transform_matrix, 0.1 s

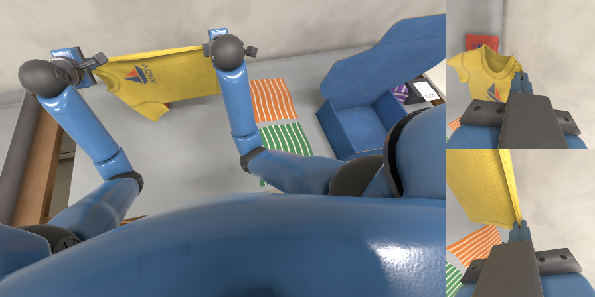R 629 -95 1187, 85 0 -53, 53 -1 85, 4. L 630 296 1187, 84 0 -54, 54 0 84, 4. Base. Camera 88 -12 1594, 39 -8 -92, -20 -98 0
right matrix: 0.003 0.533 0.846 0.629 1.000 -0.005 0.000 -0.095 0.005 0.846 -0.533 1.187; gripper: 0.004
left matrix: -0.002 0.537 0.844 0.630 1.000 0.002 0.001 0.296 -0.001 0.844 -0.537 1.187; gripper: 0.004
base: 0.000 0.000 0.000

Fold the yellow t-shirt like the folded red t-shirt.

right matrix: 0.003 0.532 0.846 0.631 1.000 -0.005 -0.001 -0.097 0.003 0.846 -0.532 1.185
left matrix: -0.004 0.536 0.844 0.631 1.000 0.003 0.003 0.294 -0.001 0.844 -0.536 1.185
